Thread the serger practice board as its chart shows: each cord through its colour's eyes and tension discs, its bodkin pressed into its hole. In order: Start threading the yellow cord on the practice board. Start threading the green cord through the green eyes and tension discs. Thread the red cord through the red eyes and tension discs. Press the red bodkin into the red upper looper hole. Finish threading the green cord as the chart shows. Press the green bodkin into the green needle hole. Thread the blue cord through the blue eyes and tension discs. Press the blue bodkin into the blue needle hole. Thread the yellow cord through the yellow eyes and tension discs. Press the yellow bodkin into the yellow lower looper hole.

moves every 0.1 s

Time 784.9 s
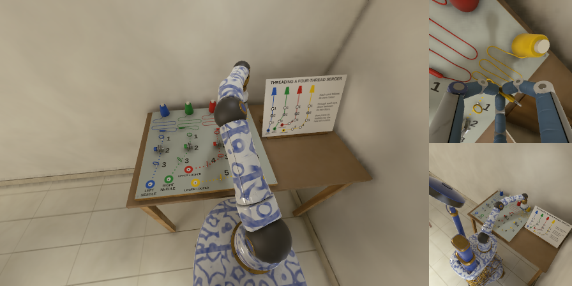C551 R536646422508598515598489517009t500488631i512505632m488506632e511577334 E493551

R500501499502517506500
R500501500502517506500
R499501499501517506500
R499501499501517506500
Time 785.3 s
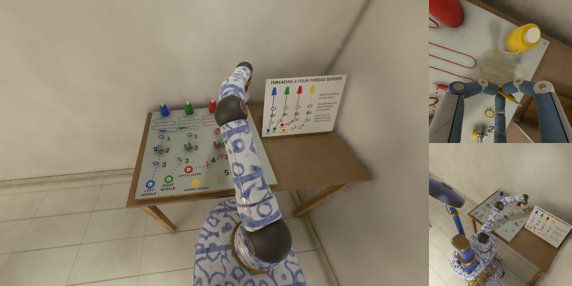C551 R535646422503599516600498491009t500488631i512505632m488506632e511577334 E493551

R500502499501517505500
R500502498501517505500
R500502498501517506500
R500502498501517506500
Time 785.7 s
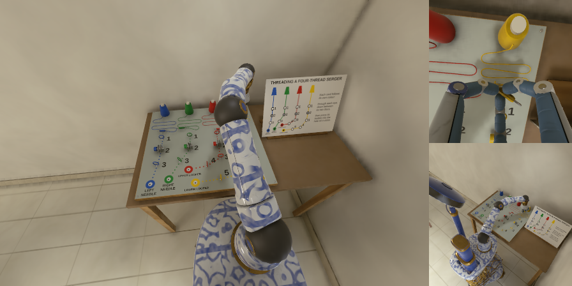C551 R535647422499598517593507465009t500488631i512505632m488506632e511576334 E493551

R500503498500517506500
R500503498500517506500e497502500
R501503498500517506500
R500503497500517506500
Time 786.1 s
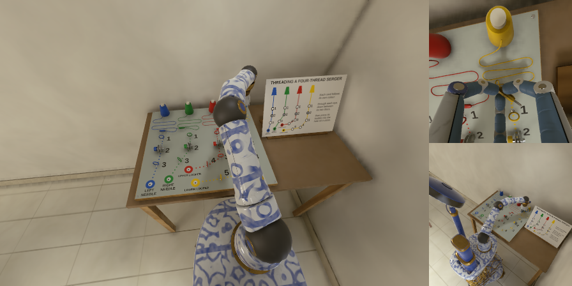C551 R535649421495598518580515442009t500488631i512505632m488506632e510576333 E493551

R500504496499517506500
R499505495499517506500
R500506494499517506500
R500507492499517506500
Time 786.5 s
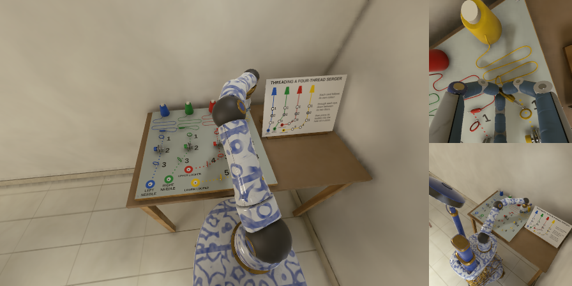C551 R535651418491598519561520423009t500488631i512505632m488506632e510575333 E493551

R500510489499516506500
R501514483499511504500
R502516478500506502500
R502514479
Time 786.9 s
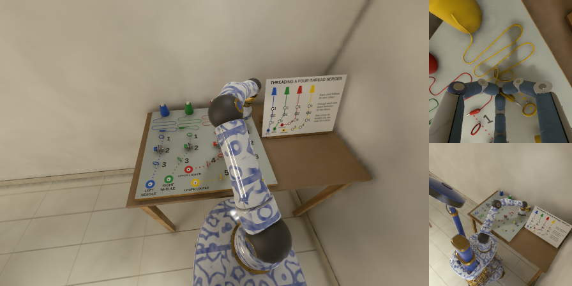C551 R535658410489597520547523415009t500488631i512505632m488506632e507572330 E493551

R502510484
R501506492
R500502497
hold
hold
